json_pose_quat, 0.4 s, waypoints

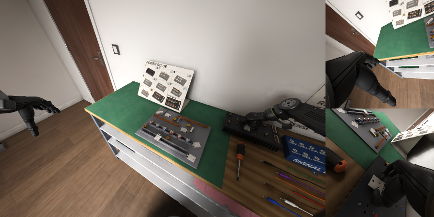R 467 -532 61, 0 0 -100, 61 80 0, 15, tips 14 20 91, 14 57 91, 5 38 53, -9 36 47, -18 35 43. L 425 331 282, 0 0 -100, -100 0 0, 81, tips 13 10 103, 18 -89 104, 3 -90 105, -11 -90 102, -24 -88 86. Base. Camera 137 -12 542, 75 -10 -65, -13 -99 0
{"right": {"position": [0.467, -0.532, 0.061], "rotation": [0.001, -0.319, -0.948, 0.000], "gripper": 0.015, "thumb": [0.014, 0.020, 0.091], "index": [0.014, 0.057, 0.091], "middle": [0.005, 0.038, 0.053], "ring": [-0.009, 0.036, 0.047], "little": [-0.018, 0.035, 0.043]}, "left": {"position": [0.425, 0.331, 0.282], "rotation": [0.001, 0.707, -0.707, -0.001], "gripper": 0.081, "thumb": [0.013, 0.010, 0.103], "index": [0.018, -0.089, 0.104], "middle": [0.003, -0.090, 0.105], "ring": [-0.011, -0.090, 0.102], "little": [-0.024, -0.088, 0.086]}, "base": [0.000, 0.000, 0.000]}

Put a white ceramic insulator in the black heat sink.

{"right": {"position": [0.469, -0.533, 0.056], "rotation": [0.000, -0.317, -0.948, 0.001], "gripper": 0.000, "thumb": [0.014, 0.026, 0.089], "index": [0.015, 0.050, 0.089], "ring": [-0.009, 0.036, 0.046]}, "left": {"position": [0.425, 0.331, 0.283]}}
